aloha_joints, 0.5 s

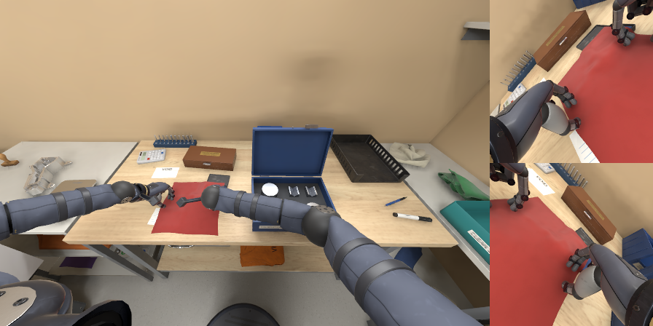R joints 59 -11 -91 68 25 -68 70, 498 214 919, 0 0 -100, 94 35 1, 29, tips 15 24 124, 23 69 125, 6 67 124, -10 40 66, -21 39 60. L joints 50 80 -84 101 54 -24 32, 476 424 916, 0 0 -100, -99 16 0, 28, tips 15 -25 125, 24 -68 126, 7 -69 125, -10 -40 67, -21 -39 60. Torso joints 823. Base. Head 10 43. Camera 132 14 1539, 71 12 -69, 17 -99 0
[0.866, 1.404, -1.460, 1.766, 0.935, -0.421, 0.565, 0.29, 0.015, -0.025, 0.125, 0.024, -0.068, 0.126, 0.007, -0.069, 0.125, -0.010, -0.040, 0.067, -0.021, -0.039, 0.060, 1.026, -0.200, -1.590, 1.191, 0.429, -1.181, 1.221, 0.30, 0.015, 0.024, 0.124, 0.023, 0.069, 0.125, 0.006, 0.067, 0.124, -0.010, 0.040, 0.066, -0.021, 0.039, 0.060, 0.823, 0.000, 0.000, 0.000, 0.171, 0.758]

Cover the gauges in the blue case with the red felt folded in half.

[0.857, 1.393, -1.463, 1.750, 0.924, -0.409, 0.572, 0.25, 0.015, -0.028, 0.124, 0.024, -0.065, 0.126, 0.007, -0.067, 0.125, -0.010, -0.040, 0.067, -0.021, -0.039, 0.060, 1.029, -0.206, -1.615, 1.168, 0.444, -1.160, 1.233, 0.28, 0.015, 0.026, 0.124, 0.023, 0.067, 0.125, 0.006, 0.066, 0.125, -0.010, 0.040, 0.067, -0.021, 0.039, 0.060, 0.824, 0.000, 0.000, 0.000, 0.170, 0.758]
